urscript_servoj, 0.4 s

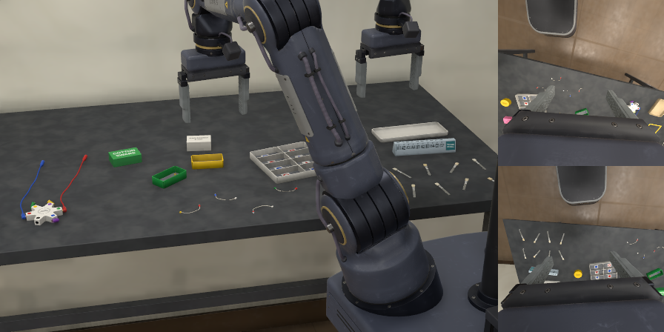R joints -26 28 8 83 -21 82 39, 443 -46 267, 0 0 -100, 0 100 0, 110. L joints 3 11 -2 87 -20 81 -2, 434 326 272, 1 0 -100, 0 100 0, 101. Torso joints 530. Camera -953 762 856, 85 -31 -43, -35 -94 -1
servoj([-0.4500, 0.4834, 0.1467, 1.4495, -0.3614, 1.4256, 0.6778]) # right
rq_move(0) # right
servoj([0.0466, 0.1846, -0.0297, 1.5157, -0.3440, 1.4144, -0.0326]) # left
rq_move(22) # left
set_torso([0.530])

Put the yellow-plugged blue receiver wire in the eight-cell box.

servoj([0.0822, 0.3985, -0.0354, 1.3685, -0.3337, 1.2922, -0.0829]) # left
rq_move(181) # left
